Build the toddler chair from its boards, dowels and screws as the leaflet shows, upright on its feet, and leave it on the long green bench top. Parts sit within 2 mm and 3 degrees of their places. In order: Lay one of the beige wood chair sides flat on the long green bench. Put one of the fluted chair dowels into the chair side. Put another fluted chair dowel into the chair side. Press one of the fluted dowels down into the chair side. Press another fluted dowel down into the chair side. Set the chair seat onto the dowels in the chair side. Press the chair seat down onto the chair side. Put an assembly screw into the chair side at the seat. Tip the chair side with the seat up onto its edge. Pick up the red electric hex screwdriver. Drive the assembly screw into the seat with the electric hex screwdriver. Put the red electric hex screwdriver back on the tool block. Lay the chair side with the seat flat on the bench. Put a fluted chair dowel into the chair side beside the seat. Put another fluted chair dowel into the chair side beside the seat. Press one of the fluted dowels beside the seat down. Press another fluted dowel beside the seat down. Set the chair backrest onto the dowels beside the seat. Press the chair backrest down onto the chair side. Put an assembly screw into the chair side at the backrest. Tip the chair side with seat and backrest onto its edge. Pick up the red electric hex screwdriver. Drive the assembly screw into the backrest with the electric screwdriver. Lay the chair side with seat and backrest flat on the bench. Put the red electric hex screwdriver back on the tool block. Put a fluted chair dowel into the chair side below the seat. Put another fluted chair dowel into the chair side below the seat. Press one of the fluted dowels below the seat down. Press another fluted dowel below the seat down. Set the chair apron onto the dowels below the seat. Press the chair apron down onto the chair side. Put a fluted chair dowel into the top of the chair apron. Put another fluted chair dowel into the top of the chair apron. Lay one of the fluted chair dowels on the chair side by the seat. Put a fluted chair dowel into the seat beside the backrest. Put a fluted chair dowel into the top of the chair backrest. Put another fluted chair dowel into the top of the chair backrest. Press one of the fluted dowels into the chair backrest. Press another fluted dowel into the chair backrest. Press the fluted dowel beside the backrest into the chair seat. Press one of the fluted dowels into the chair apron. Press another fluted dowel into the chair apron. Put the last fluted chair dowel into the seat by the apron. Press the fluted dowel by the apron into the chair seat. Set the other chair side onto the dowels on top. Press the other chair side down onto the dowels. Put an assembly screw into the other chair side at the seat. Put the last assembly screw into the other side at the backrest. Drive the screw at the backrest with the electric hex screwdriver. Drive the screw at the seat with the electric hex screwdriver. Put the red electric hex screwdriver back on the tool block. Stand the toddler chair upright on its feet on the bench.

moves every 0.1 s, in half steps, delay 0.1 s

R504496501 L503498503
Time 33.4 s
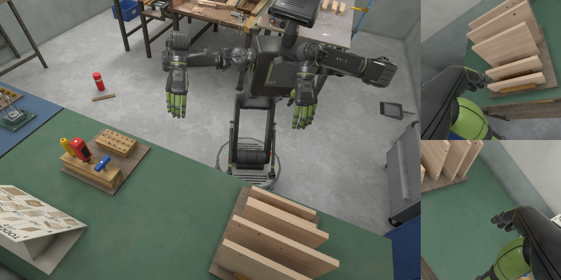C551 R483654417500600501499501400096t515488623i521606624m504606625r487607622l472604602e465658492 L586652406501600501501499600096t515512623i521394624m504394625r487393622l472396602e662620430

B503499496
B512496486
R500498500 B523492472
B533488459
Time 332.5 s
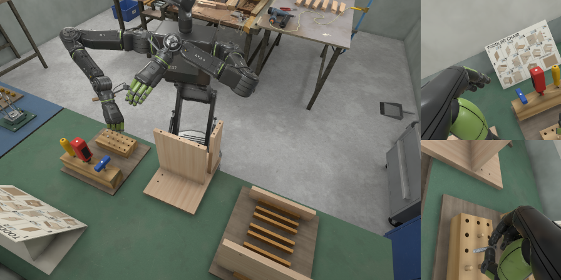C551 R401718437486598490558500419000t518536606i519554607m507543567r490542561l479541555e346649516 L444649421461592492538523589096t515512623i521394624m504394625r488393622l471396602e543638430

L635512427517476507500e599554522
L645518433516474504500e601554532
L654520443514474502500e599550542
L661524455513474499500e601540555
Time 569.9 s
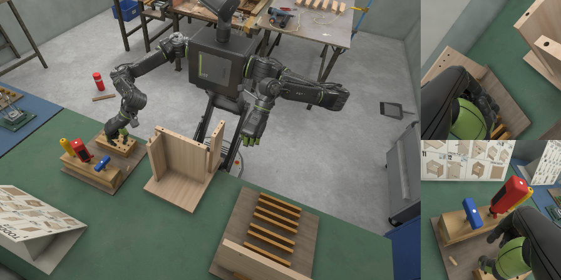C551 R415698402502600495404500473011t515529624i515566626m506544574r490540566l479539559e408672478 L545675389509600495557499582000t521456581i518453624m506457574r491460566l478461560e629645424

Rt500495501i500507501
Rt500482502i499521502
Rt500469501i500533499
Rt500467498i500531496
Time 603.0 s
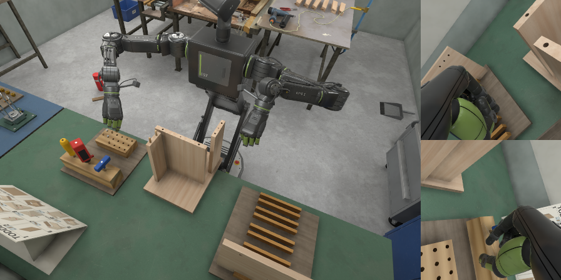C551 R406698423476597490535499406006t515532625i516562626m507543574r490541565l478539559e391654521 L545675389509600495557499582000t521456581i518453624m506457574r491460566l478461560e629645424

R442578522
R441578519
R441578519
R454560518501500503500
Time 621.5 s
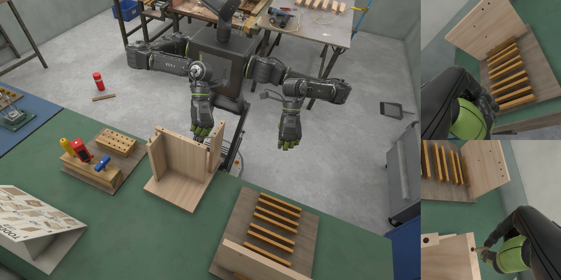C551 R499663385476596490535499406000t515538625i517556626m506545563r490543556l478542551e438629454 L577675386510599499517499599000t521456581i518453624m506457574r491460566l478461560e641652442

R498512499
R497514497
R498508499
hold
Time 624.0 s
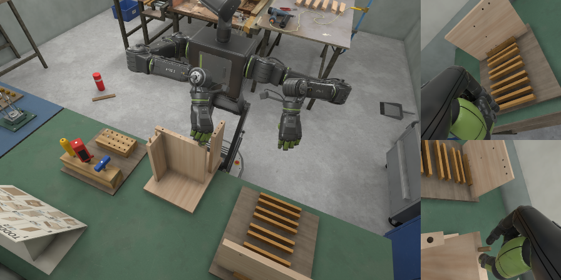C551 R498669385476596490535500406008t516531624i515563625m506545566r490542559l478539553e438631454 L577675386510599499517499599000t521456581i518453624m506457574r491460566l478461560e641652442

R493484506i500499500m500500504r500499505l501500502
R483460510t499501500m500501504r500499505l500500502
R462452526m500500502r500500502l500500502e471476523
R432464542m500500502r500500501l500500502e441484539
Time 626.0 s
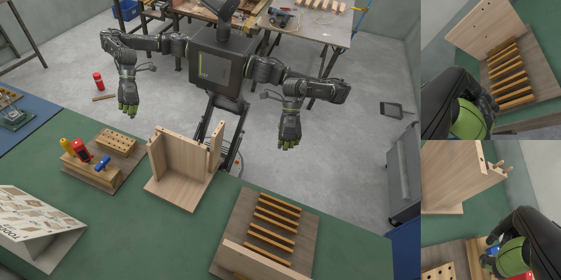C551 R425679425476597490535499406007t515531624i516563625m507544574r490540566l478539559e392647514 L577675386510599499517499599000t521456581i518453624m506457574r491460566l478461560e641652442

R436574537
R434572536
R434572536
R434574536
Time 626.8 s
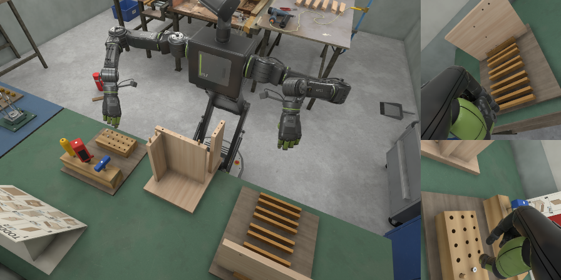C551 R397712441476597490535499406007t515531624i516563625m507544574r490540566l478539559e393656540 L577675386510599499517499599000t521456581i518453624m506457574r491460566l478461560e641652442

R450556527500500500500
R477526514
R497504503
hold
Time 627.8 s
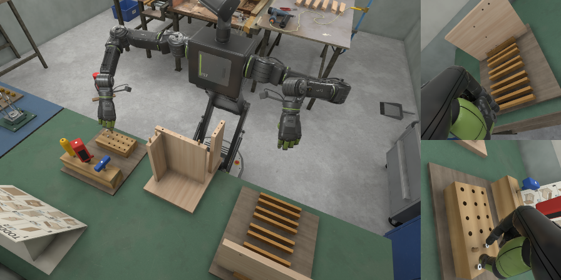C551 R389722445476597490535499406007t515531624i516563625m507544574r490540566l478539559e394657543 L577675386510599499517499599000t521456581i518453624m506457574r491460566l478461560e641652442

hold
R500512500
R498526499
R497530501
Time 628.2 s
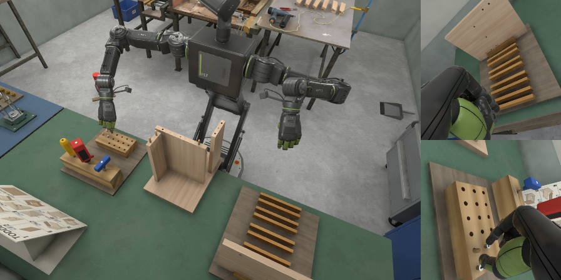C551 R389723445476597490535499406007t515531624i516563625m507544574r490540566l478539559e393657543 L577675386510599499517499599000t521456581i518453624m506457574r491460566l478461560e641652442

R501526503
R502514501
hold
hold
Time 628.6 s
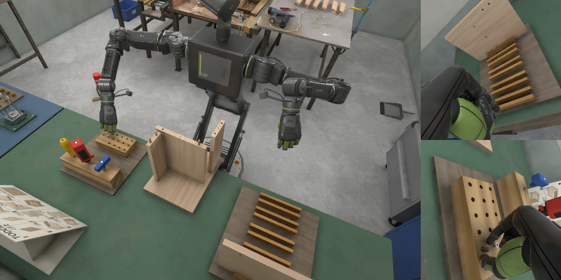C551 R389728444476597490535500406007t515531624i516563625m507544574r490540566l478539559e393659542 L577675386510599499517499599000t521456581i518453624m506457574r491460566l478461560e641652442

hold
R499498502
Rt500505500i500496500
hold
Rt500505500i500495500
Rt500505500i500495500
Rt500505500i500495500
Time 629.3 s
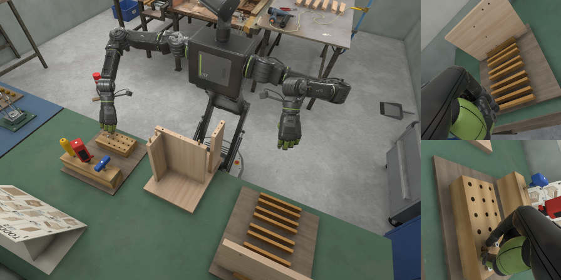C551 R389728445476597490535499406000t515536625i516559625m507544574r490540566l478539559e393659542 L577675386510599499517499599000t521456581i518453624m506457574r491460566l478461560e641652442

Rt500501499i500498499
Rt501505498i501495498m500500499r500500498l500500499
R499500502t501506498i501494498m500500497r500500497l501500497
Rt501507498r500500497
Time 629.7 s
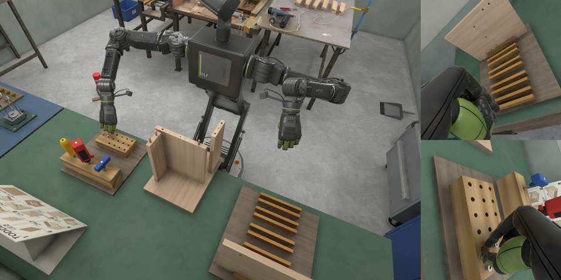C551 R389728445476597490535499406000t515537624i516557625m507544574r490540566l478539559e393659542 L577675386510599499517499599000t521456581i518453624m506457574r491460566l478461560e641652442

Rm500500497r500500497l501501497
Rm500500497r500500497
Rm500500497r500500497l500501498
hold
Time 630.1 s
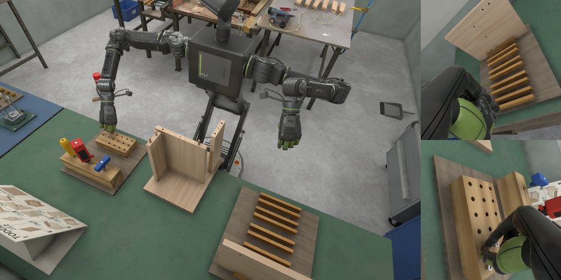C551 R388728445476597490535499406000t515538624i516557626m507544570r490540562l479540555e393659542 L577675386510599499517499599000t521456581i518453624m506457574r491460566l478461560e641652442

Rt501505498m500500498r500501498l500501499
hold
hold
hold
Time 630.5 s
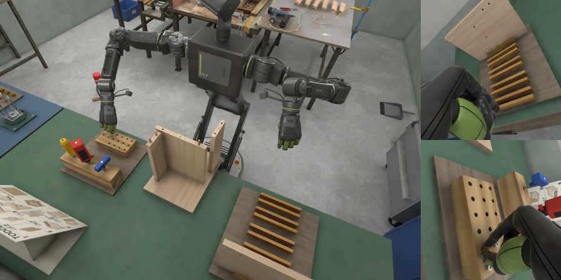C551 R388728445476597490535499406000t515538624i516557626m507544567r490541559l479541554e393659542 L577675386510599499517499599000t521456581i518453624m506457574r491460566l478461560e641652442

hold
hold
R500492500
R500486500
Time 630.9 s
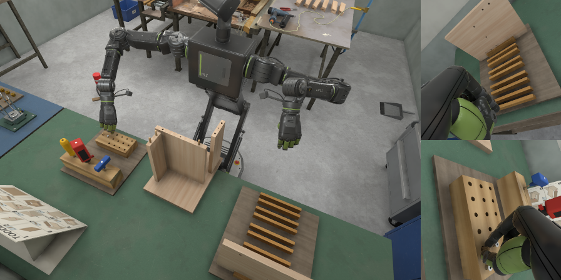C551 R388728445476597490535499406000t515538624i516557626m507544567r490541559l479541554e393659542 L577675386510599499517499599000t521456581i518453624m506457574r491460566l478461560e641652442

hold
R501494503
hold
hold
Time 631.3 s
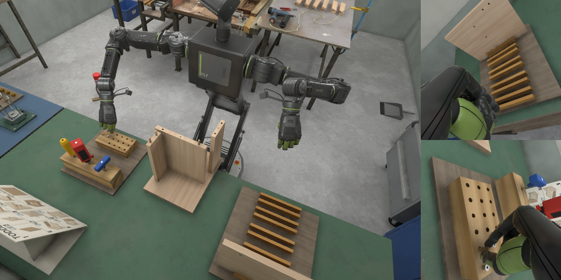C551 R388726445476597490535499406000t515538624i516556626m507544567r490541559l479541554e393658542 L577675386510599499517499599000t521456581i518453624m506457574r491460566l478461560e641652442

R500478500t500507498i501492497m500500499
R504458500t500509497i501490496m500500498r499501498l500500499
R521446496i502490496m500500497l500501498
R545444490t501510497r500501498
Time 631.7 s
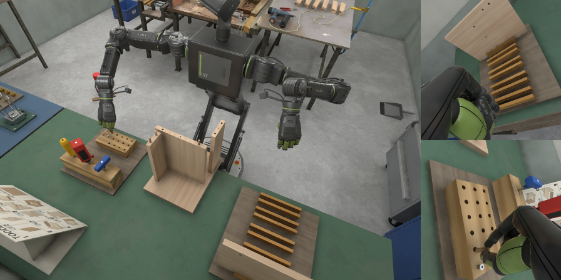C551 R389722445476597490535499406000t515537624i516556625m507544566r490542559l479541553e394657543 L577675386510599499517499599000t521456581i518453624m506457574r491460566l478461560e641652442

R569446483r500501498
R586450479i501491497m500501499l500500499e492492477
R593450477e492492467
R593450477e491494458
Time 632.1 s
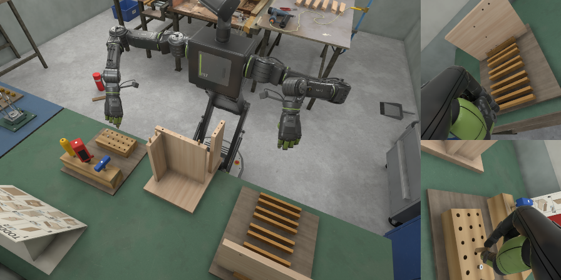C551 R402711441476596490535500406000t515538624i516555625m507545564r490543556l478542552e393656541 L577675386510599499517499599000t521456581i518453624m506457574r491460566l478461560e641652442

R593450477
R593450477
R593452477499500497500
R593452477
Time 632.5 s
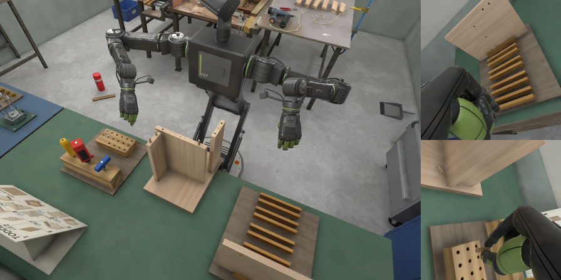C551 R422701436475596491535500406000t515538624i516556625m507545563r490543556l478542551e391655530 L577675386510599499517499599000t521456581i518453624m506457574r491460566l478461560e641652442

R593450477
R593450477e508476406
R593450479e515468403
R593452479e526464398
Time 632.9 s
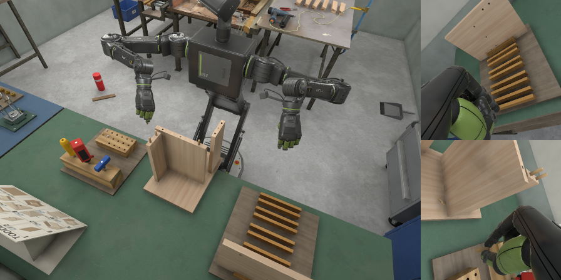C551 R442690431476596490535499406000t515538624i516556625m507545563r490543556l478542551e392652511 L577675386510599499517499599000t521456581i518453624m506457574r491460566l478461560e641652442

R593452479
R593450479
R593452479501498498500
R591452476
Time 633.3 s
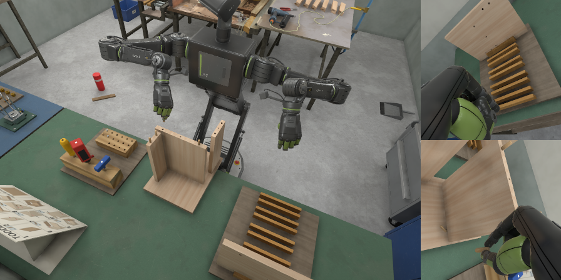C551 R462680425475596490535500406000t515538624i516556625m507545563r490543556l478542551e399644489 L577675386510599499517499599000t521456581i518453624m506457574r491460566l478461560e641652442

R589454471
R589456467e574454424
R588460462
R587462460
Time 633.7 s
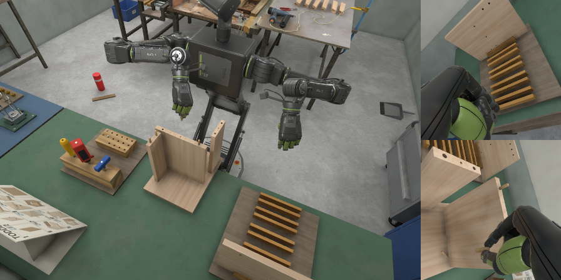C551 R482670418476597491535500407000t515538624i516556625m507545563r490543556l478542551e413635471 L577675385510599499517499599000t521456581i518453624m506457574r491460566l478461560e641652442

R587464455498500499500
R584466452
R584468452
R581472455
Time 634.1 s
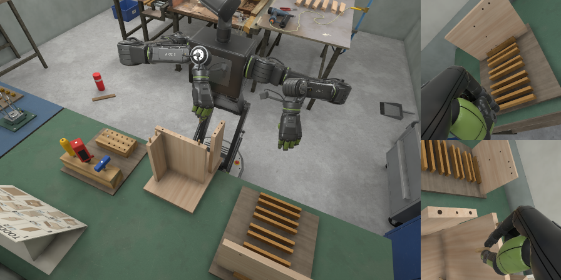C551 R501663408476597491535500406000t515538624i516556625m507545563r490543556l478542551e432628458 L577675386510599499517499599000t521456581i518453624m506457574r491460566l478461560e641652442

R558496467e565488477
R533520483e534492490
R511520494e514496497
hold
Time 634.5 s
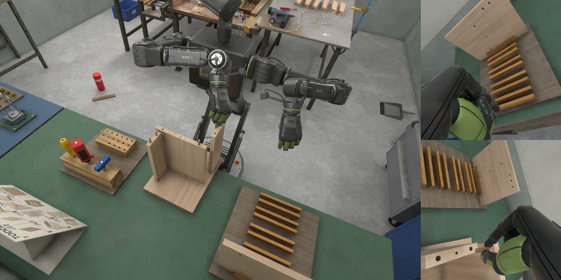C551 R515662400476597491535500406000t515538624i516556625m507545563r490543556l478542551e445625453 L577675385510599499517499599000t521456581i518453624m506457574r491460566l478461560e641652442

hold
hold
hold
hold
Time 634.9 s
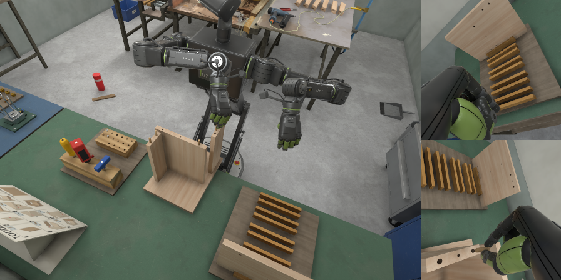C551 R515663400476597490535499406000t515538624i516556625m507545563r490543556l478542551e446625453 L577675386510599499517499599000t521456581i518453624m506457574r491460566l478461560e641652442

R498500506
hold
R496498505
hold
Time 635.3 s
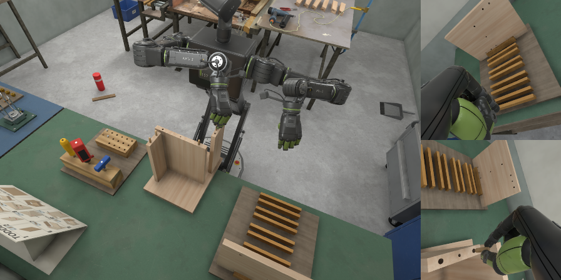C551 R515663400476597490535499406000t515538624i516556625m507545563r490543556l478542551e445625453 L577675386510599499517499599000t521456581i518453624m506457574r491460566l478461560e641652442

hold
hold
R498508499
R495516496
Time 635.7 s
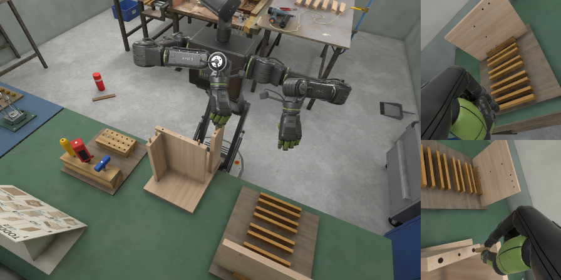C551 R515663400476597490535499406000t515538624i516556625m507545563r490543556l478542551e445625453 L577675386510599499517499599000t521456581i518453624m506457574r491460566l478461560e641652442

R494512498
R497502501
hold
hold
R499498504
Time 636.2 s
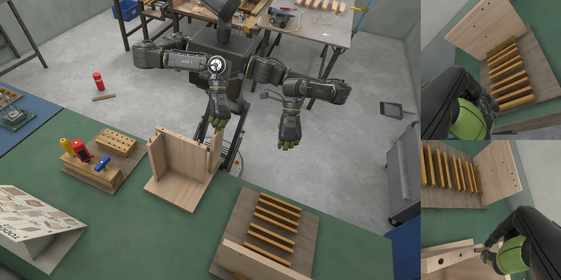C551 R514666399476597490535499406000t515538624i516556625m507545563r490543556l478542551e445627452 L577675386510599499517499599000t521456581i518453624m506457574r491460566l478461560e641652442

R497500501
R497504501t503509497
R499508502
R499510504
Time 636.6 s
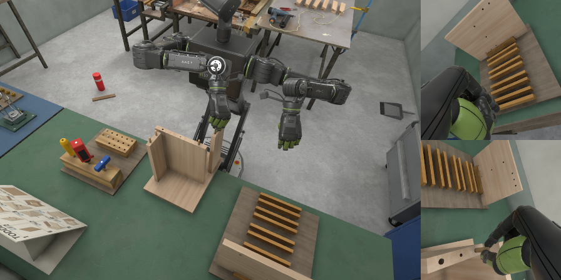C551 R514667399476597490535499406000t516538624i516556625m507545563r490543556l478542551e445627452 L577675386510599499517499599000t521456581i518453624m506457574r491460566l478461560e641652442

R499508504
R500506504
R500504504
hold
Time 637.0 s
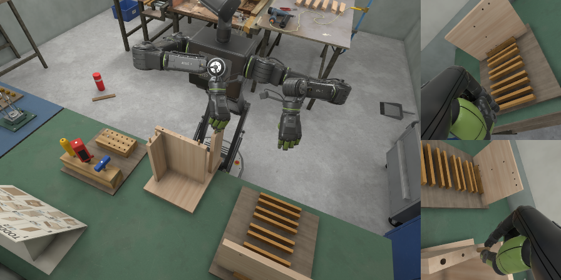C551 R514668399476597490535499406000t516538624i516556625m507545563r490543556l478542551e445628452 L577675386510599499517499599000t521456581i518453624m506457574r491460566l478461560e641652442

hold
Rt501505499i501495499
Rt500501500i500500501
Rt500498500i500502500
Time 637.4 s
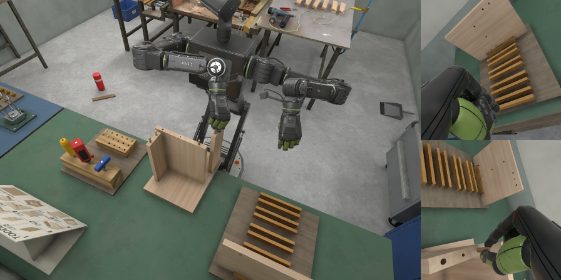C551 R514668399476597490535499406000t516538624i516556626m507545563r490543556l478542551e445628452 L577675386510599499517499599000t521456581i518453624m506457574r491460566l478461560e641652442

Rt500496500i499504499
Rt500496500
Rm500500501
Rt500498500i500502500m500501503r500498504l500500503
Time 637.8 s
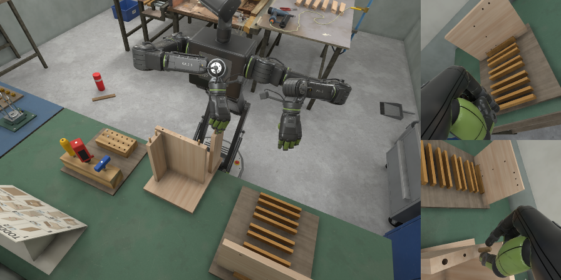C551 R514669399476597490535499406004t515534624i516560625m507545563r490543556l478542551e445628452 L577675385510599499517499599000t521456581i518453624m506457574r491460566l478461560e641652442

Rt500498500m500498506r500499504l500499504
R491484505i500501500m500496506r500500505l501497504
R482462508m499499506r500499505l501498504
R457460515m499500505r500499505l500500503
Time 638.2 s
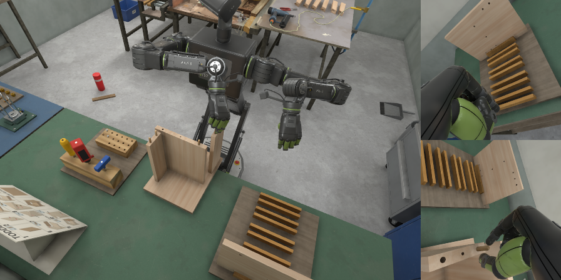C551 R513667399476597490535499406006t515532624i516562625m507542570r490542561l478540556e444628452 L577675386510599499517499599000t521456581i518453624m506457574r491460566l478461560e641652442

R427478527r500499503l500500503
R404492535r500500502
R397496536e416506548
R400498535r500500501e420508554
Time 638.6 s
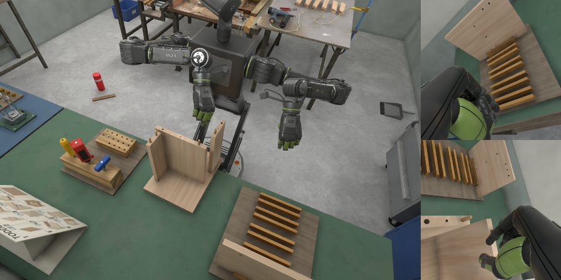C551 R497663405476597490535499406006t515532624i516562625m506543574r490540565l478539559e431627459 L577675386510599499517499599000t521456581i518453624m506457574r491460566l478461560e641652442

R402500534e425514558
R402500534
R400496535
R400498535
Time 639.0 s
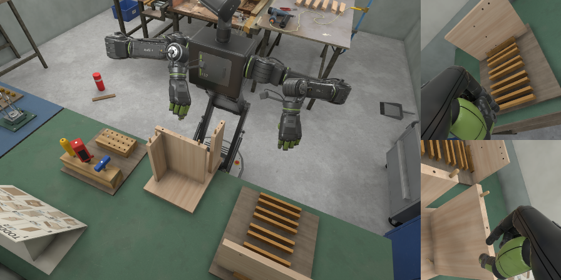C551 R476663412476597490536499407006t515532624i516562625m506543574r490540566l478539559e414631472 L577675386510599499517499599000t521456581i518453624m506457574r491460566l478461560e641652442

R400502535
R400510533
R403518532501502503500e454526583
R406530531
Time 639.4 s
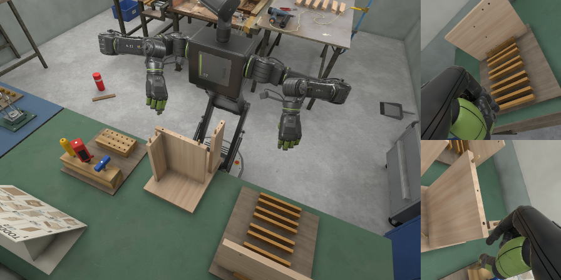C551 R457664418477597490536499407006t515532624i516562625m506543574r490540566l478539559e400637489 L577675386510599499517499599000t521456581i518453624m506457574r491460566l478461560e641652442

R410540531
R413552528
R417558525
R420562526
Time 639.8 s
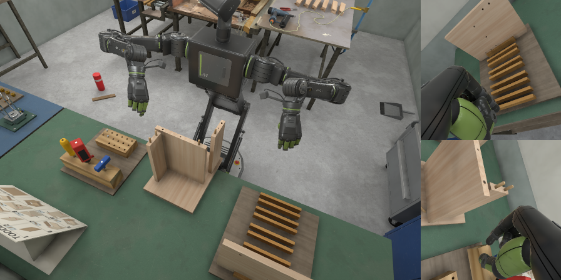C551 R435674425476597491535500406006t515532624i516562625m506543574r490540566l478539559e393645507 L577675386510599499517499599000t521456581i518453624m506457574r491460566l478461560e641652442

R421562524
R421564524
R421564524
R423564525
